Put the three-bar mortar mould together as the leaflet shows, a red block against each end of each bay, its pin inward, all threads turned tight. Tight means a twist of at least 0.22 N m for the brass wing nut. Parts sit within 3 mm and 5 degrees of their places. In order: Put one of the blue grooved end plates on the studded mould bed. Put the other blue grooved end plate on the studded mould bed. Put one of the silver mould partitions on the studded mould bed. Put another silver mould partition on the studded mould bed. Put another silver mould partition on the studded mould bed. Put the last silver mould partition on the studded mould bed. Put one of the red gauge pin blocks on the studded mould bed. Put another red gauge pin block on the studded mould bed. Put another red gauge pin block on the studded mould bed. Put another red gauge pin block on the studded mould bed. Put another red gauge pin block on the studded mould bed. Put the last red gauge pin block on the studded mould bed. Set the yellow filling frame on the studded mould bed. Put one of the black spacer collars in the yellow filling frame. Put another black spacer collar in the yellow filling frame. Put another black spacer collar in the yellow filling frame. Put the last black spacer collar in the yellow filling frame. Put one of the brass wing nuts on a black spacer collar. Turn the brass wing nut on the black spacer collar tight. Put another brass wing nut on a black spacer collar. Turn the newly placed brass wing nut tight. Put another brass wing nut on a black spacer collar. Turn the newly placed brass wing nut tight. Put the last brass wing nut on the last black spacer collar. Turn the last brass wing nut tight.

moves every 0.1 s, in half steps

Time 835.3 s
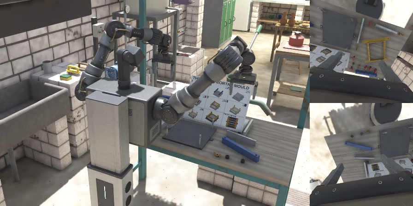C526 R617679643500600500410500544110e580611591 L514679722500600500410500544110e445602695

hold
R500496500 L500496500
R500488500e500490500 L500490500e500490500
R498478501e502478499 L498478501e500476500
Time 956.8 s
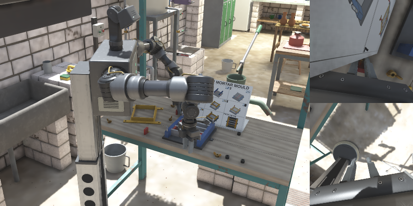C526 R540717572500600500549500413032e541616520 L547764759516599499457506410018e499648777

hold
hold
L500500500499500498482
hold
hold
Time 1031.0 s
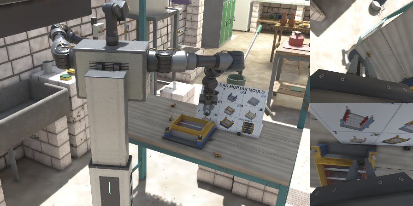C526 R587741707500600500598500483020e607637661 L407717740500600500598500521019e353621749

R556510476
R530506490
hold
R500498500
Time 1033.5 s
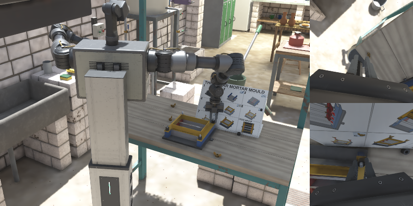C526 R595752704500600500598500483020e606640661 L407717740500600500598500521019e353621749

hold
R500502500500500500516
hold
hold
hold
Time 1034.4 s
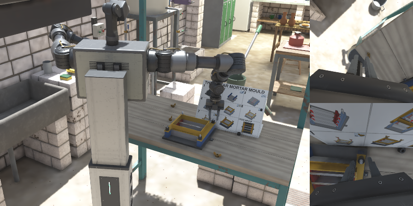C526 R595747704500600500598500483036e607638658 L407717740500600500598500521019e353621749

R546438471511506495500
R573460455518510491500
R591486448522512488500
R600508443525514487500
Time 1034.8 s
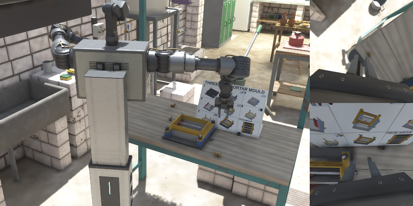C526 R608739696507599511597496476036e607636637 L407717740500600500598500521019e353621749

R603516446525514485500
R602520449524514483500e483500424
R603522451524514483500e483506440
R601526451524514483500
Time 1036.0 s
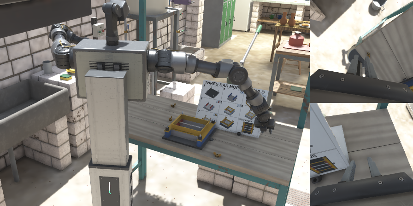C526 R674756679538583542586485452036e607647647 L407717740500600500598500521019e353621749

R522544542
R505528526
hold
R499502502
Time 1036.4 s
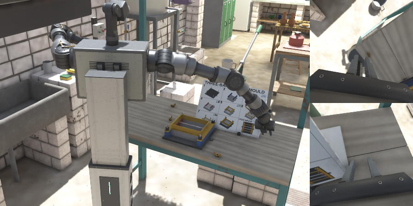C526 R675760683538583542586485451036e604658651 L407717740500600500598500521019e353621749

hold
hold
hold
hold
R498500501
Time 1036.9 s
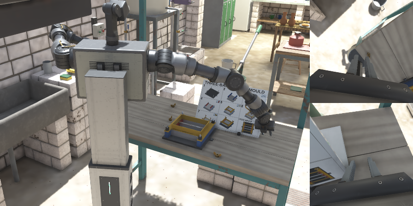C526 R675760683538583542586485451036e604658652 L407717740500600500598500521019e353621749

hold
hold
hold
R491500507
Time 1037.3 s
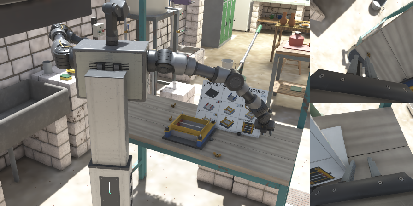C526 R675760683538583542586485451036e604658652 L407717740500600500598500521019e353621749

R483500513
R474498518
R465498522e510472491
R457500531e507472481
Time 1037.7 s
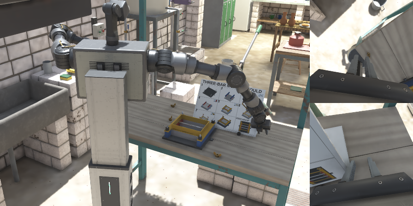C526 R669760687538582542586485451036e605653651 L407717740500600500598500521019e354621749

R451500534
R448498537
R448498537
R450500537
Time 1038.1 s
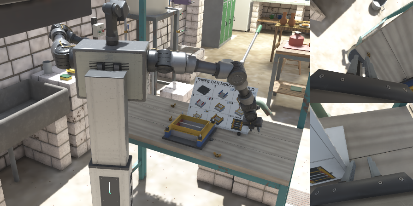C526 R659760695538582542586485451036e606648649 L407717740500600500598500521019e354621749

R455500533
R462500527
R472500518
R484500511
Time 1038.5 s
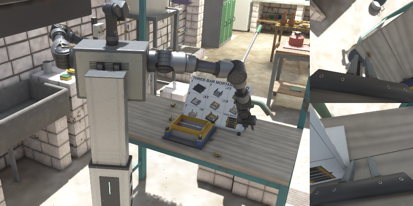C526 R652760700538582541586485451036e607647649 L407717740500600500598500521019e354621749

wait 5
R500498500
hold
hold
hold
R501488487497502503500
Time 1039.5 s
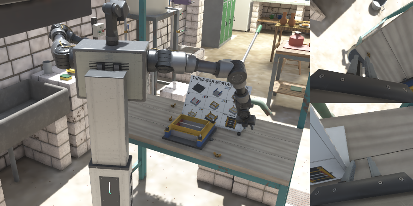C526 R652760700538583542586485451036e607647649 L407717740500600500598500521019e353621749

R498478478493506506500
R490470470489512511500
R479468469484516517500
R474470468479520522500
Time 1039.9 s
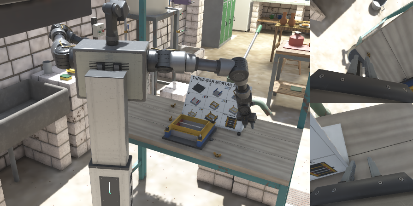C526 R650756696535587534584487447036e607640643 L407717740500600500598500521019e353621749

R472478473478520525500
R467486478480520526500
R465492485480520526500
R464496491480522526500
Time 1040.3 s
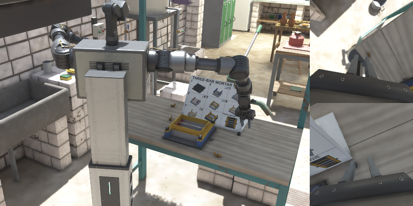C526 R643751690521597515576493436036e608638643 L407717740500600500598500521019e354621749

R464498498483522528500
R462500504483520528500
R464502512485518527500
R478502510490512517500
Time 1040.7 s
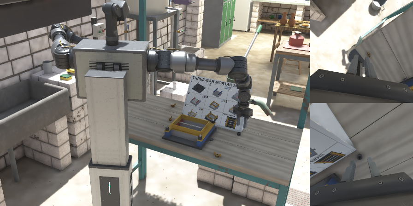C526 R636751691503600502567499425036e607641651 L407717740500600500598500521019e353621749

R491502505
hold
hold
hold
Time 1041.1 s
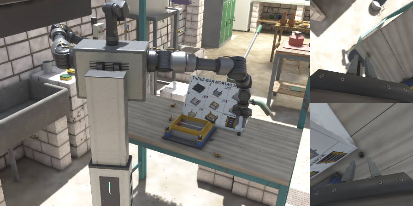C526 R634752691500600500565500424036e607642652 L407717740500600500598500521019e354621749

R500514500
R500532500
R500546500
R500552500
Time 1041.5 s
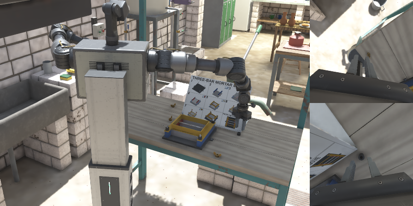C526 R634757691500600500565500424036e607645655 L407717740500600500598500521019e353621749

R499550498
R499542498
R500526500
R500508500
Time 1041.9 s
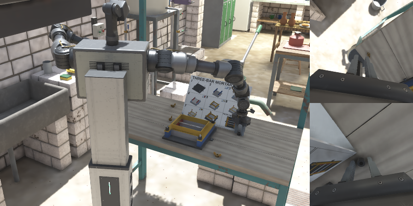C526 R634766691500600500565500424036e605650659 L407717740500600500598500521019e353621749

hold
hold
hold
hold
R500500500500500500464
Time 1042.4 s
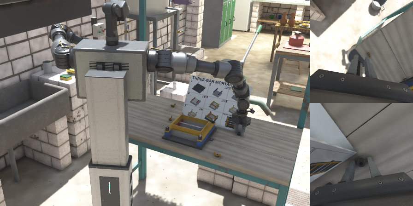C526 R634766691500600500565500424036e605650659 L407717740500600500598500521019e353621749

hold
hold
hold
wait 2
R500496500
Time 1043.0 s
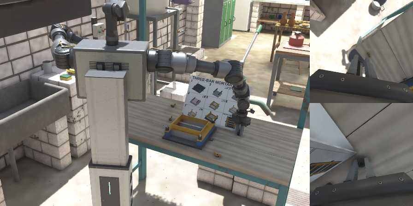C526 R634766691500600500565500424019e605650659 L407717740500600500598500521019e353621749

R500484500
R498466501
R496444501
R490428503
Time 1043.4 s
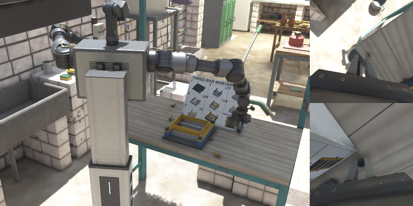C526 R634761691500600500565500424019e606646656 L407717740500600500598500521019e353621749

R466424513
R440428525
R418440535
R408454542
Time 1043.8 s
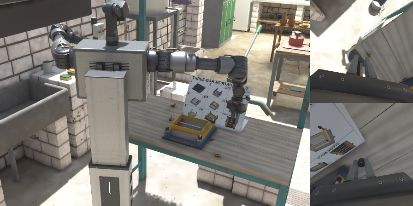C526 R624745696501600500565500424019e608639649 L407717740500600500598500521019e354621749

R401468546
R398478545
R398486545
R398490545e497504549
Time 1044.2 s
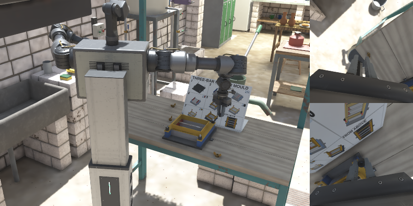C526 R603739705501600500565500424019e607639653 L407717740500600500598500521019e354621749

R398494545e493506558
R397494547
R396500543
R396502545
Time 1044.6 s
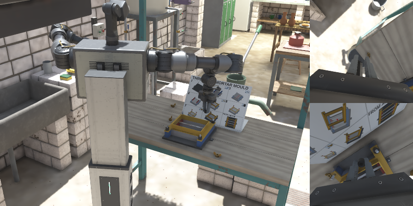C526 R584738714501600500565500424019e605641667 L407717740500600500598500521019e354621749

R396504545
R398506545
R402508544
R407510540
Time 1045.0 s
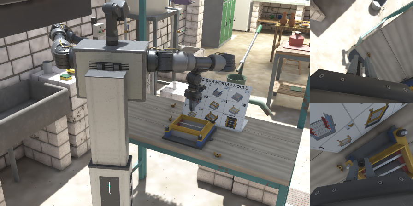C526 R560740724500600500565500424019e599647685 L407717740500600500598500521019e354621749

R424512534e463516568
R446512523e469508552
R470508512e483504528
Re494504508
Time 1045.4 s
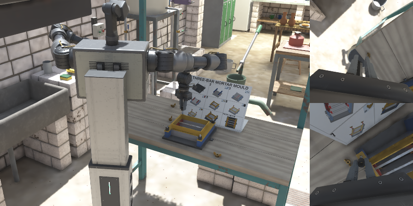C526 R548742730500600500565500424019e592649696 L407717740500600500598500521019e354621749

hold
hold
hold
R501506502
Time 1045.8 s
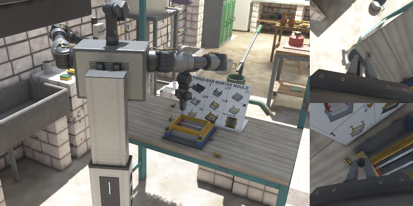C526 R548742729500600500565500424019e592650696 L407717740500600500598500521019e354621749

R502510501
R502512499
R502512499
R500514500
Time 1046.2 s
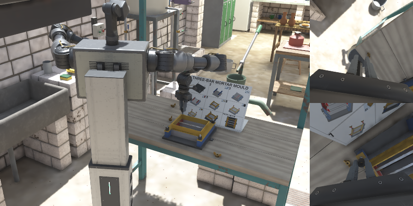C526 R548745730500600500565500424019e592651696 L407717740500600500598500521019e353621749

R500512500
R500508500
hold
hold
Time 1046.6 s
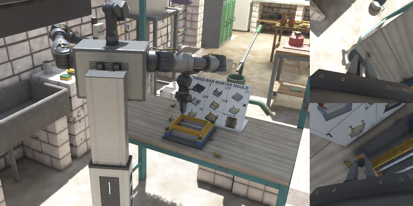C526 R548746730500600500565500424019e591652696 L407717740500600500598500521019e353621749

hold
R499516498
R500532500
R500528500
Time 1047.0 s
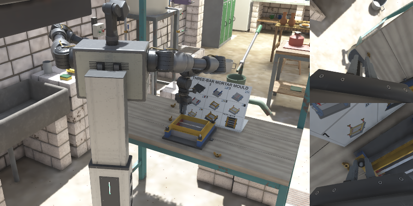C526 R548751730500600500565500424019e591654696 L407717740500600500598500521019e353621749

R500516500
hold
hold
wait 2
R500502500500500500517
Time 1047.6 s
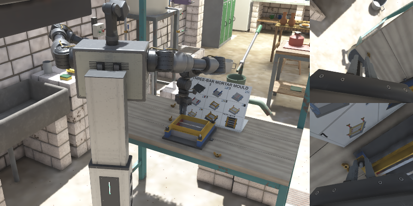C526 R548751730500600500565500424019e591655696 L407717740500600500598500521019e354621749

hold
hold
hold
hold
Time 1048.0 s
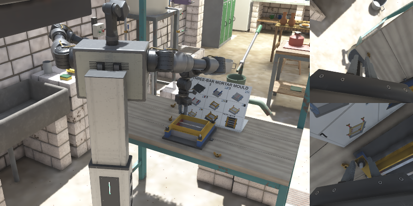C526 R548752730500600500565500424036e590655696 L407717740500600500598500521019e354621749

hold
R499488498
R499466498
R491448505500494500500
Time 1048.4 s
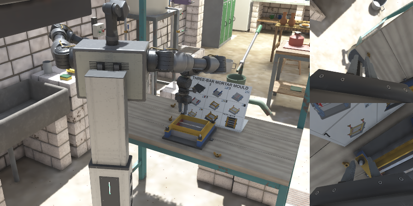C526 R548747730500600500565500424036e591653696 L407717740500600500598500521019e353621749

R474442511500486500500e492466525
R455458519500476500500e477464546
R442488524500468500500e462484556
R437516526500466500500e453508557
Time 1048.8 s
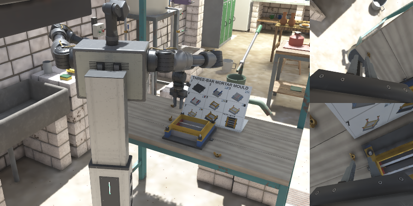C526 R538741734500600500578500438036e587648704 L407717740500600500598500521019e354621749

R439536525500466500500
R450544520500470500500
R466548513500480500500
R483538507500490500500
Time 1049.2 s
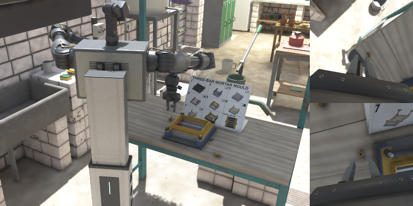C526 R529750738500600500588500453036e578654712 L407717740500600500598500521019e353621749

hold
R498504501
hold
hold
R500514500
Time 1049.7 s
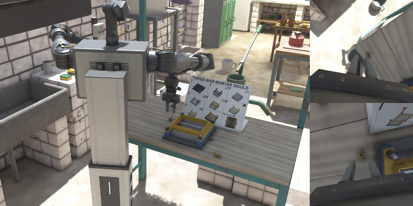C526 R529752738500600500589500454036e577655713 L407717740500600500598500521019e353621749

R500532500
R502546499
R502554499
R502552499
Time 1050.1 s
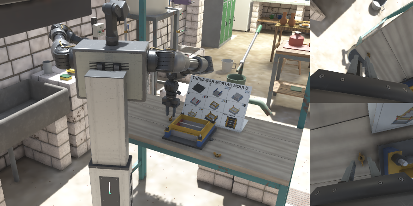C526 R529760738500600500589500454036e575661712 L407717740500600500598500521019e353621749

R500542500
R498526501
hold
hold
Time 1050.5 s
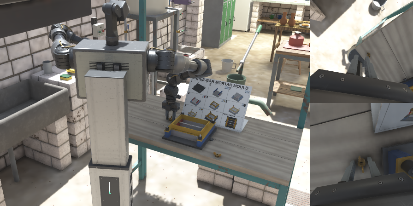C526 R529767738500600500589500454036e574664712 L407717740500600500598500521019e353621749

hold
R500498500500500500464
hold
R500500500
hold
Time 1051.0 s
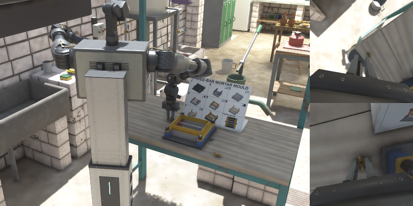C526 R529766738500600500589500454021e574664712 L407717740500600500598500521019e353621749

hold
hold
R500492500
R500476500
R502456499
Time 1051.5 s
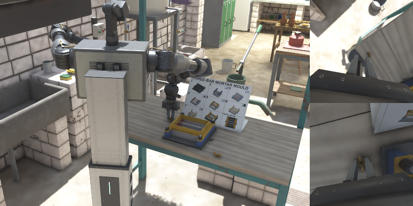C526 R529764738500600500589500454020e574663712 L407717740500600500598500521019e353621749

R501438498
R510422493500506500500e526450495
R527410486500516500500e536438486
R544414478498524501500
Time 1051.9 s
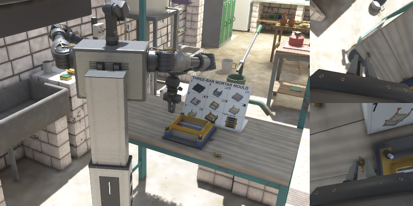C526 R532749737500600501586500449020e580653711 L407717740500600500598500521019e353621749

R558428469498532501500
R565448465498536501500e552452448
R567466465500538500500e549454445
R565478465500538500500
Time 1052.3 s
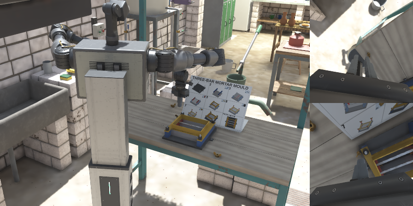C526 R545737730500600500571500430000e591643700 L407717740500600500598500521019e353621749

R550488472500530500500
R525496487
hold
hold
